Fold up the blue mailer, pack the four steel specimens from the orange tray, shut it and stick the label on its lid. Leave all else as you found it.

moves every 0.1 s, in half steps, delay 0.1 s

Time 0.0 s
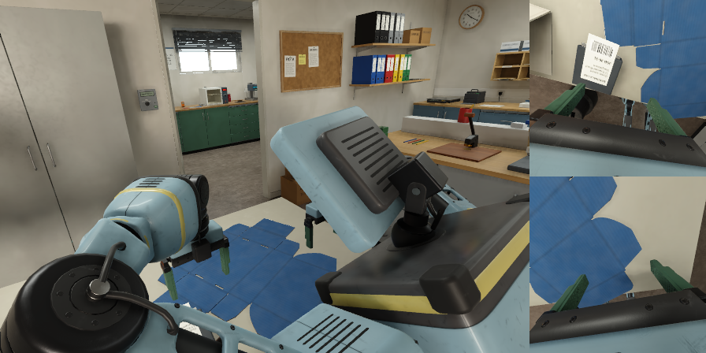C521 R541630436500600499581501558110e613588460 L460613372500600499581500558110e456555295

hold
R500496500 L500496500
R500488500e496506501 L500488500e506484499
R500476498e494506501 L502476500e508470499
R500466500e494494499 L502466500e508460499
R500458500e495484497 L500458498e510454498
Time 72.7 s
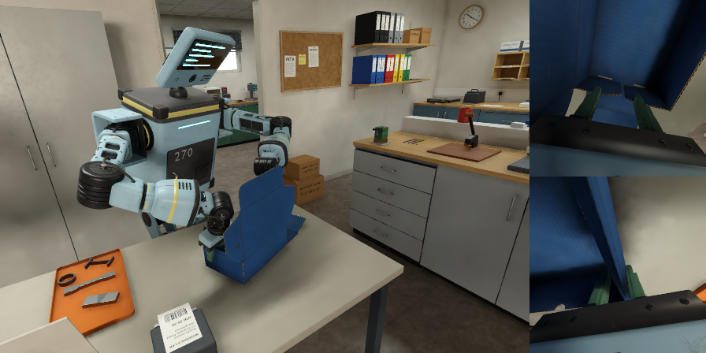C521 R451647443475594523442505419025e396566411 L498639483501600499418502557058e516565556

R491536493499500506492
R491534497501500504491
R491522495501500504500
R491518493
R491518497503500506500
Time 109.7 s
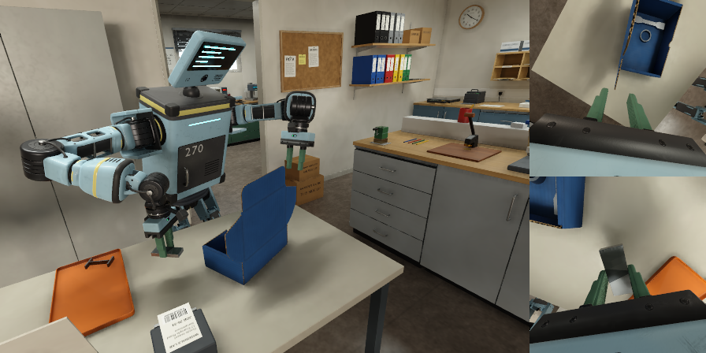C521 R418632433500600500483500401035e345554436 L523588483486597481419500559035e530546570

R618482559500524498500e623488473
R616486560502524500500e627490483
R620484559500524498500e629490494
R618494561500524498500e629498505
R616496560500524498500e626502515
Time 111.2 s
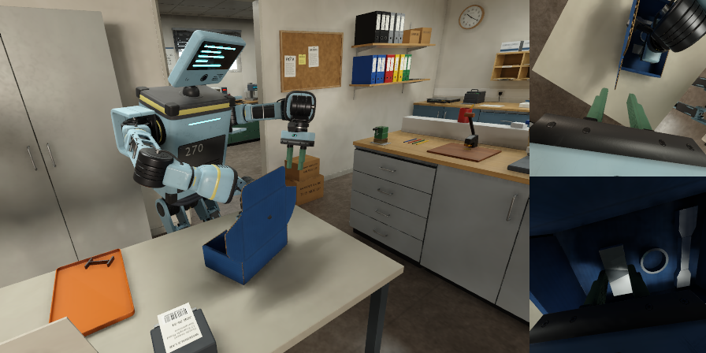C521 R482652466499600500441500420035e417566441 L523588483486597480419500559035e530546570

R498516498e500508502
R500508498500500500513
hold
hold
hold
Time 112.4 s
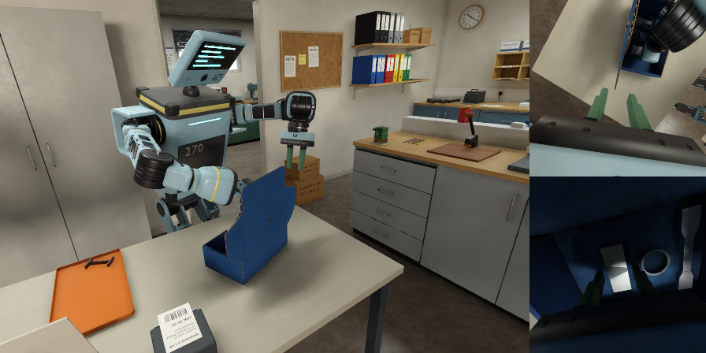C521 R482651466500600500441500419048e417567441 L523588483486597480419500559035e530546570

R484400501500498500500e474440480
R467406495500494500500e462440478
R433432489500490500500e432456471
R402464482502486502496e405474465
R378486476502482502500e385488467
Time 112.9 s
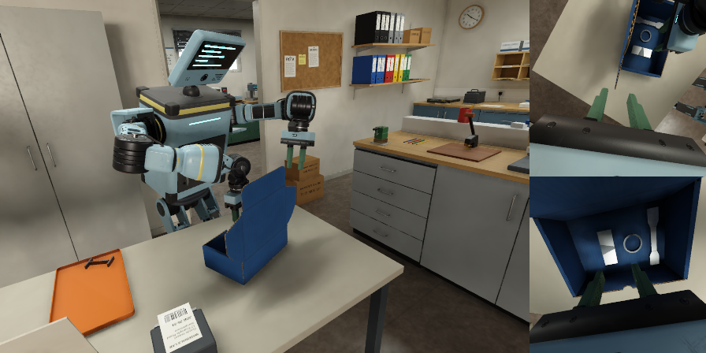C521 R471629465500600499446500416048e407553435 L523588483486597480419500559035e530546570

R372496473500480502495e376494474
R370506473500480502500e367500484
R368514476500482502500e364506497
R370520475500482502500e362510509
R370526475500480502496e358514522
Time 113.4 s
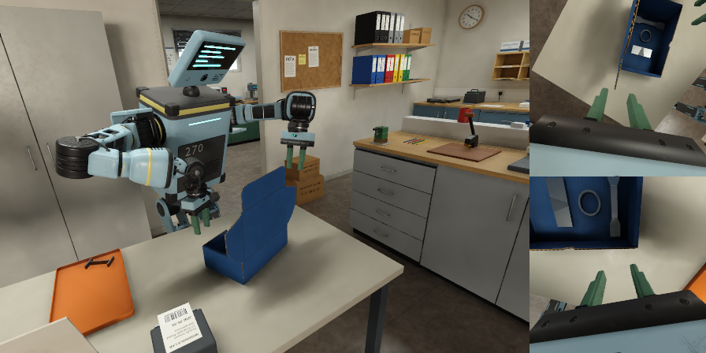C521 R440629458500600500460500409043e372552430 L523588483486597480419500559035e530546570

R370528477500480502500e356518537
R370526477500480500500e353516555
R371526479500480500500
R369526482500480502496
R369526484500482502500
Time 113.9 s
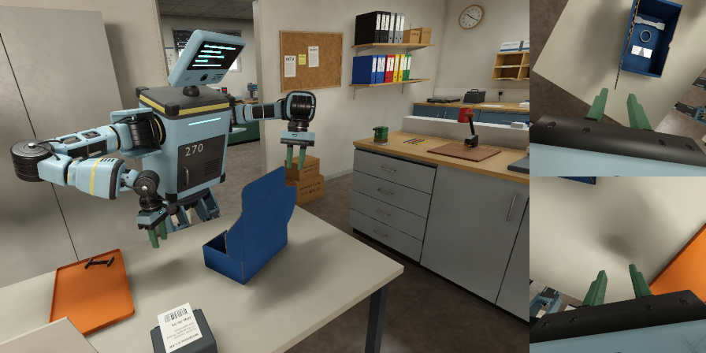C521 R401637451501600500479500402035e332556442 L523588483486597480419500559035e530546570

R368524488500480502500e387504612
R368516498498480502500e399498625
R370510510498480500496e415486632
R371506518500480502500e429472632
R378504521500480502500e451464620
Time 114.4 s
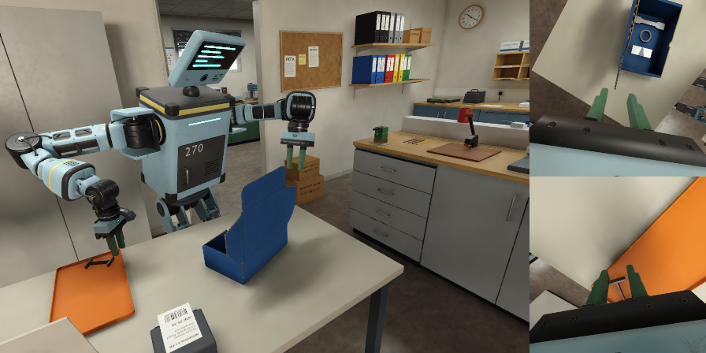C521 R366641451501600500498500400031e302556474 L523588483486597480419500559035e530546570

R406504518500484502500e471466590
R437502511500490500500e485476557
R470500505500494500500
hold
hold
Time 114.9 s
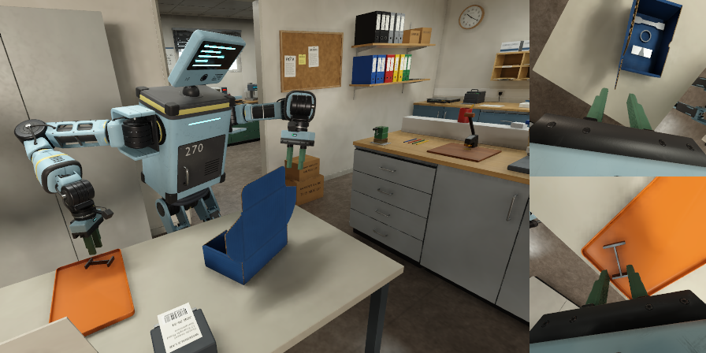C521 R347642454500600500509500400031e295549495 L523587483486597480419500559035e530546570

hold
R500516498
R500534498500502500500
R500550500e505522479
R500556500e506526477
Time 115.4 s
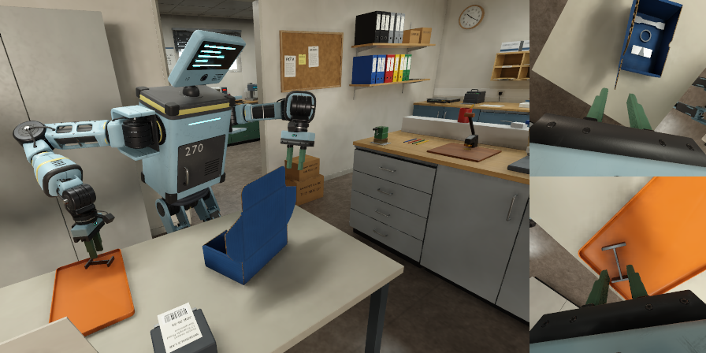C521 R347647454500600500508500400031e295550493 L523588483486597480419500559035e530546570

R500542500
R500522500
R500510502
hold
hold
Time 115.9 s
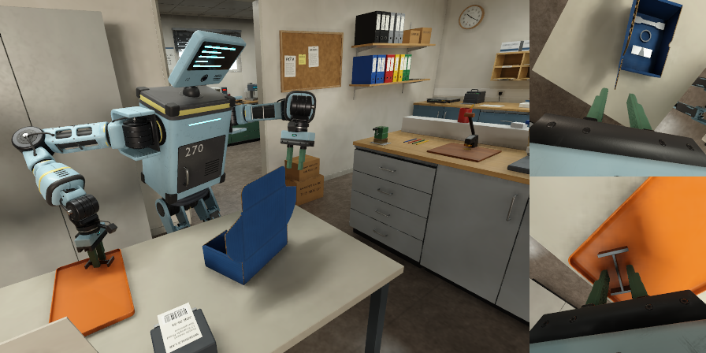C521 R348655454500600500508500400031e297554489 L523588483486597480419500559035e530546570

R500500500500500500468
hold
hold
hold
hold
hold
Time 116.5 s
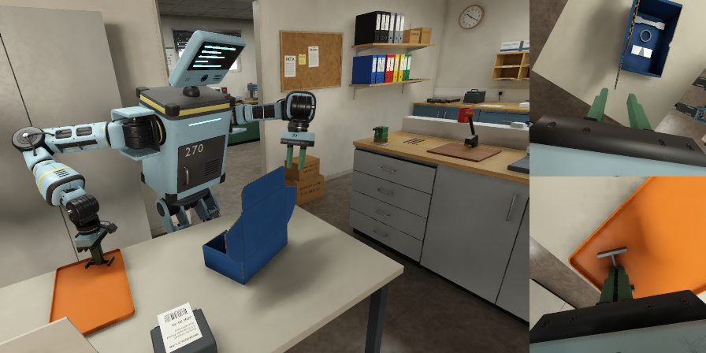C521 R348655454500600500508500400003e297554489 L523588483486597480419500559035e530546570

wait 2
R500486500
R502472500
R516454497500502500500e496492513
R539444493500506500500
R573454488500512500500
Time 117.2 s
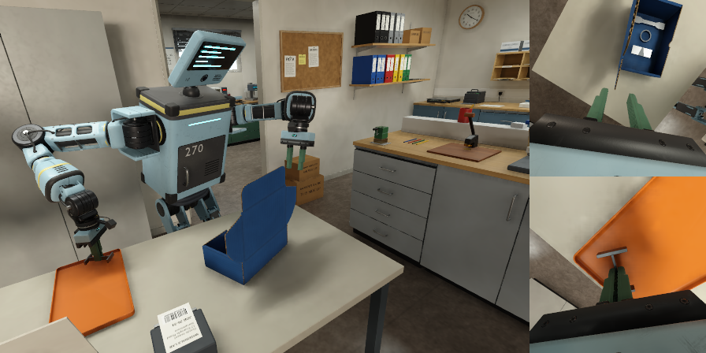C521 R349649454500600500507500400003e296552491 L523588483486597480419500559035e530546570

R603476483500514500500e532526411
R622486479500516500500e551534384
R627490483500518500500e572528372
R625486493500518500500e584514376
R624480503500518498500
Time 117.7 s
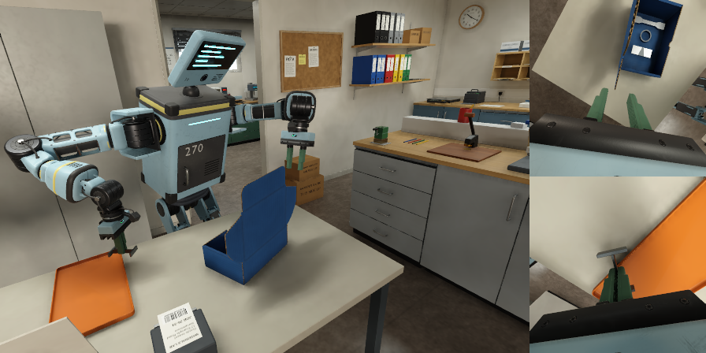C521 R373642450500600500495500400003e307558467 L523588483486597480419500559035e530546570

R626476515500518498500
R623472522500518498500
R624470526500518498500
R624472528500518500500e640476428
R623474532502518500500e647474445
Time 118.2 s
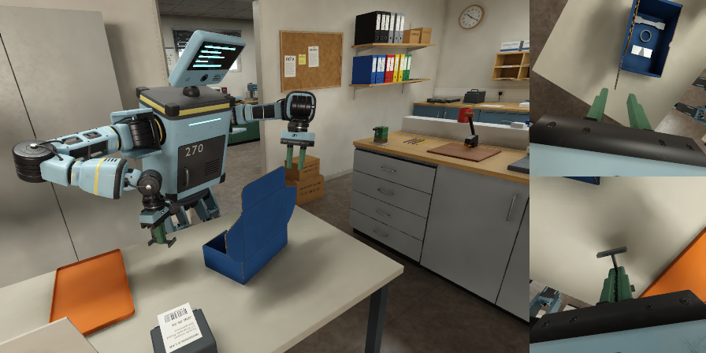C521 R406636453500600500479499402003e338556439 L523588483486597480419500559035e530546570

R621476532500518498500e644476463
R622476536500518498500e642482478
R620478536500518498500e634486491
R622482536502518498500e631490504
R624486536502518498500e628494515
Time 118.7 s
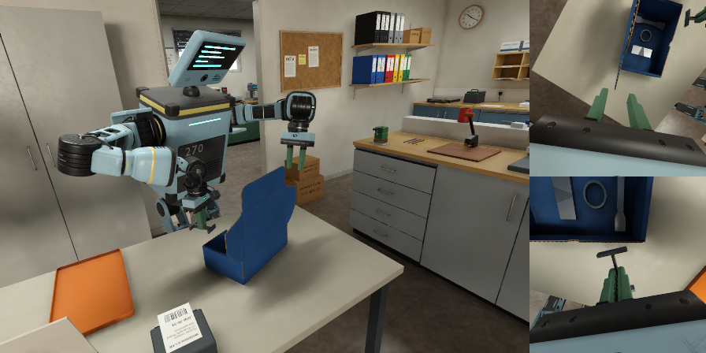C521 R443629463500600499460499408003e378550430 L523588483486597481419500559035e530546570

R623494534500516500500e626502525
R621500532500516500500e619508535
R620502528500516498500e608508540
R612512528500514498500e599516546
R585532520500512498500
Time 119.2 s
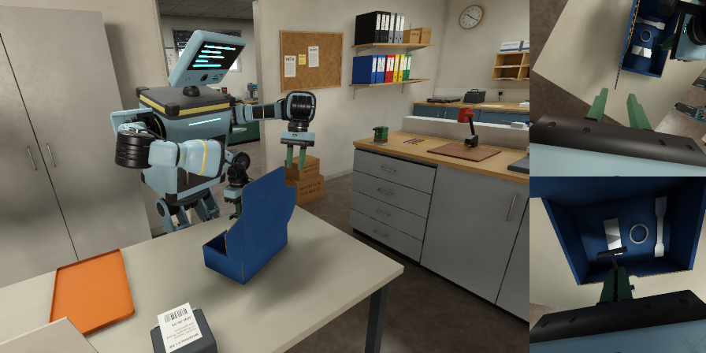C521 R476628472499600500446500416003e412551437 L523588483486597480419500559035e530546570

R555554511500508498500
R523578502
R506588497
R497582496e508542511
R498568498e508532511
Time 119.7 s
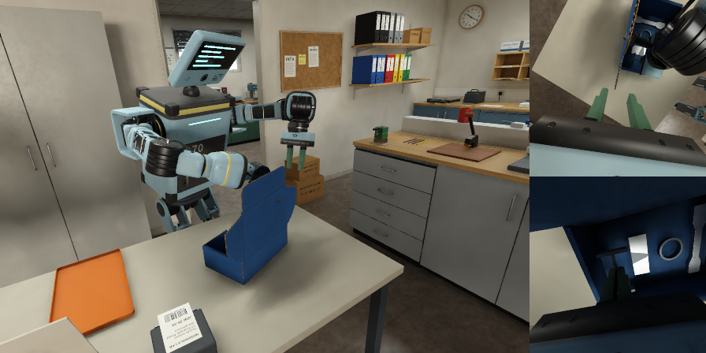C521 R490643476499600500441500419003e425562445 L523588483486597480419500559035e530546570

R500546498
R498530500
R500516498
R498508500500500500515
hold
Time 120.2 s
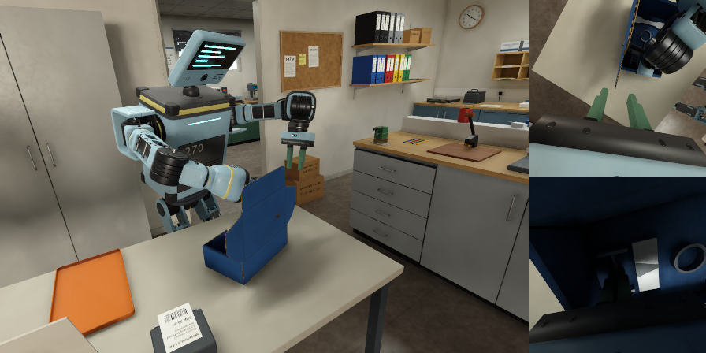C521 R489655476500600500441500419003e426568447 L523588483486597480419500559035e530546570

R500502500
hold
hold
hold
R500486500 L500502500
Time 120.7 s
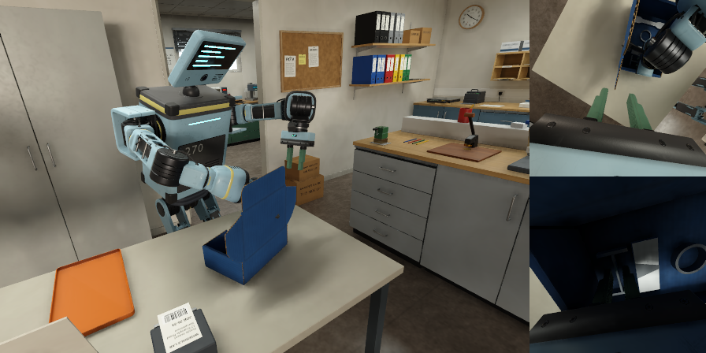C521 R489656476500600500441500419018e426568447 L523588483486597480419500559035e530546570

R500470500 L500504500
R498442500 L498506498
R496416499e489448484 L498508498
R490394491500494500500e478434479 L498508498
R481390481500486498504e463436474 L500508498
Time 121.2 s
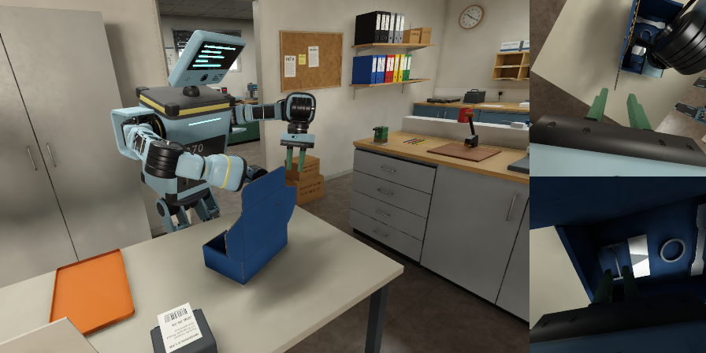C521 R489641475500600500441500419018e424561445 L522589483486597480419500559035e530547570

R464404455501470496500e435446462 L498506498
R444424430503456495504e411462454 L498512498
R433434414505446493500e391472454 L497510496
R429440406505442493504e386478463 L498508498
R429440406505440493500e388484472 L498506498
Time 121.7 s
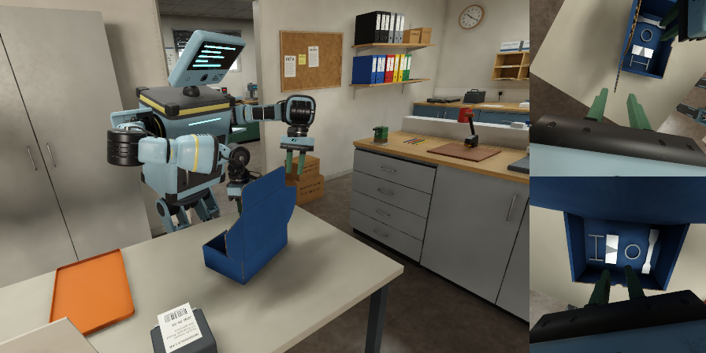C521 R476618459506600503475505403030e404548434 L522592482486597480419500559035e530548570

R427442407503440493503e393490482 L500510500
R427442407503440491500e401492490 L500510498
R433442406505438491503e414494496 L500508498
R458448408503436491500e451496500 L498508498
R489460411500436490500e494500499 L498510498
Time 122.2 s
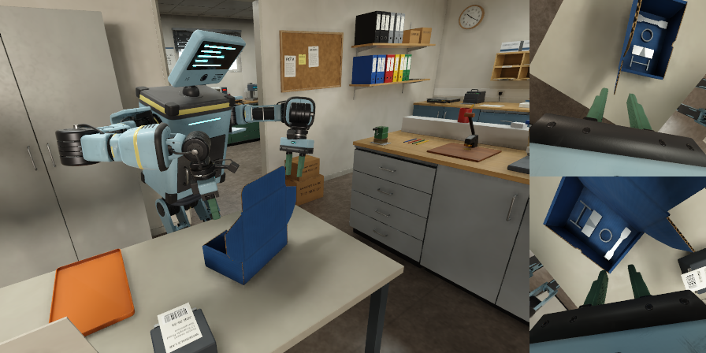C521 R457602433511599512532508406036e376545430 L521594482486597480419500559035e530549570

R534470413500434488500e541498501 L502506498
R563484418500434486500e580502503 L500512500
R566488436498446486500 L502504498
R550498457499462492500 L500508500
R529498477497480496500
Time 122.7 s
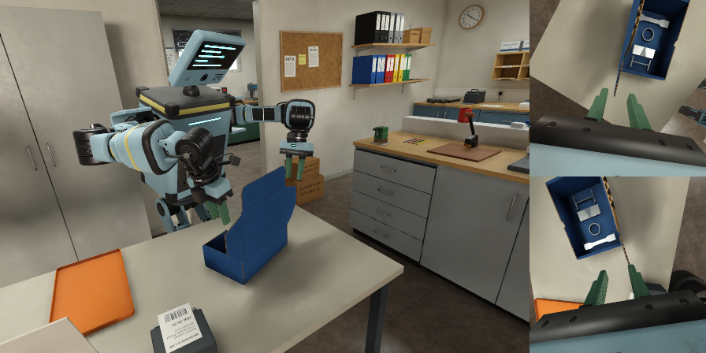C521 R468596413514597519577502436036e387545431 L522596482486597480419500559035e530550569

R511498494498494498500
R502500500
hold
hold
hold
R503510504 L499510496
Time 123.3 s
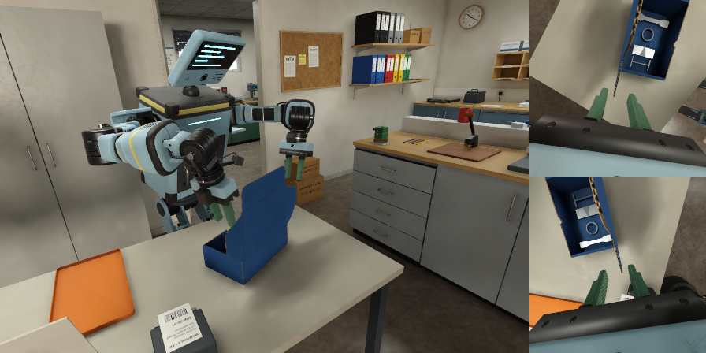C521 R470595411514597520581500441036e392546431 L521596482486597480419500559035e530550569

R503524506500500500495 L497524494500500500497
R506542509 L494542489
R508550511500500500485 L493550485500500500486e494520489
R508544509 L494544487e494516489
R505532507500502500482 L495530493500500500482
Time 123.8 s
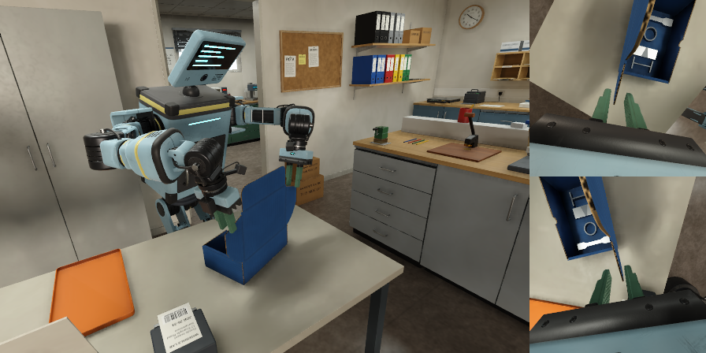C521 R471603413514597519581500441017e392549431 L520604480486597481419500559018e529554567

R501514506500508498500 L496514499500492500500
R495506507500520500500 L494504501498480500500
R490506514500542500500e464490494 L487504504498456500500
R487504520500564498500e450488492 L479504506498434500500
R487504529500578498500e446490495 L470504503498422500500
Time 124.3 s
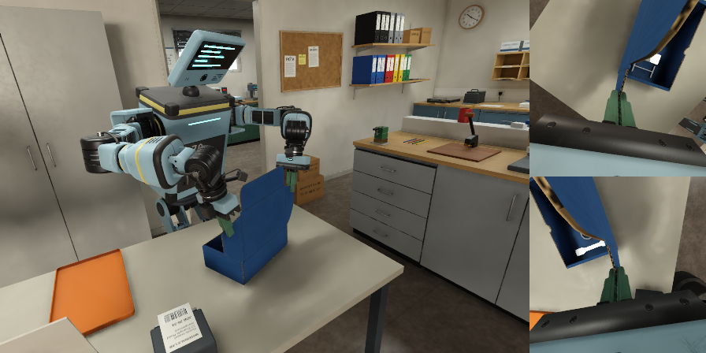C521 R470607415517597516569500428002e388550430 L518608480489597479411500545002e529555568

R489504532500584500500e457492497 L467504499498416500500
R495504533502584500500e467492499 L466502494498414500500
R500502535500582500500e484488501 L468502489500416500500
R504502534500578498500e498484502 L471502485500418502500
R508502535499570496516 L471502483498420500500
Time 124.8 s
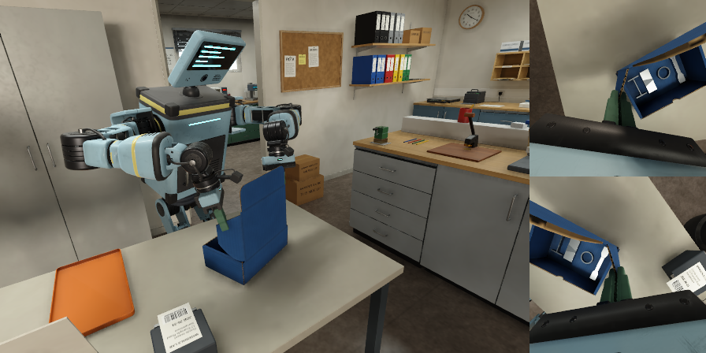C521 R467607422524597500500500400002e378547430 L510608480507597477404500471002e528552567

R510502535499536492500 L475502484500432500500
R512502534498496486537 L482502487500448500500
R505504532499462482500 L484504491498462498500e482494477
R499506531498440478522 L486504492495470497500
R490506526500430476500 L485506496493476495500
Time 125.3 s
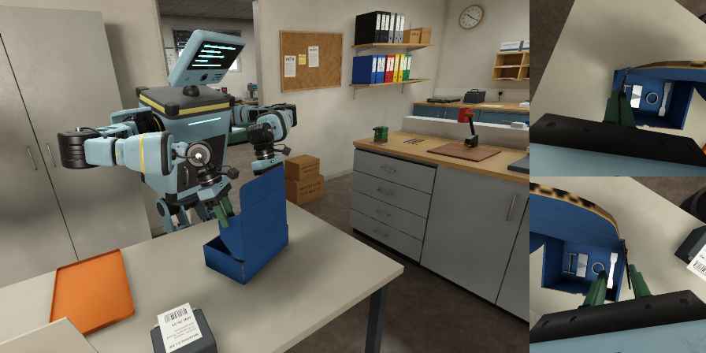C521 R469607431532595494481500402039e375547430 L504608477520597484436500423002e522550557

R486506523504426477503 L486506498493482493500
R482508515507428479500 L486508500490488490500
R482510511507430483500e476536504 L486510502490492488500
R477514508509432484500e488544502 L483512507487494484500
R471518507510432486500 L480518512482496477500
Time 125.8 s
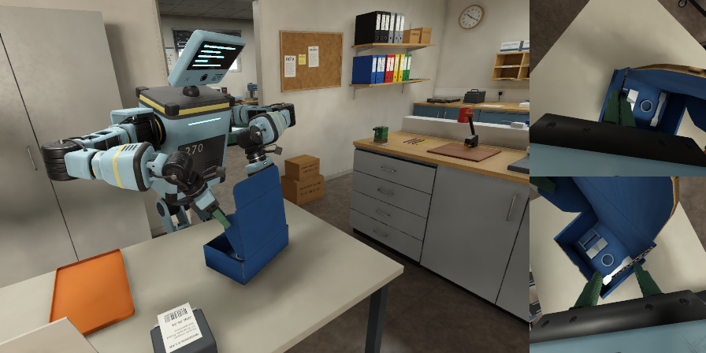C521 R464609436546586523545500411056e363555431 L500609477530593481449499414002e520550556

R465522510510440488500 L474526515479500471500
R466522514507458493500 L474530517478502467500e485502486
R468532518504474497500 L473536519476502466500e478508479
R471536519502488500500 L475540518476504464500e473520472
R475540518 L476542516478506465500e468530467
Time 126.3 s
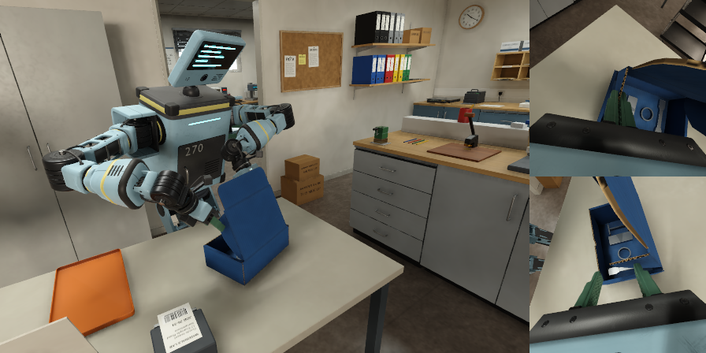C521 R456614439538579548579499439056e361561431 L494616482554576464450495414002e518551553

R476540516 L480544516480506465500e464534466
R482536513 L484538511485506470500
R487528508 L489530508490504479500
R491518508 L492520503496504487500
L496512501499502494500
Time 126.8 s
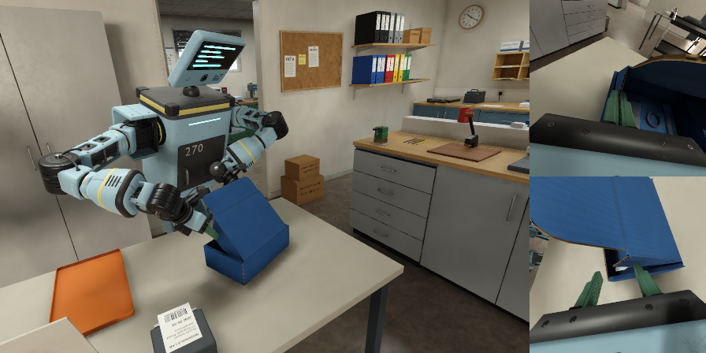C521 R450623442537579549580500440056e357564432 L490625486572547449444495417002e509559545

hold
L498504498
hold
R501500494
R501498480502504502500
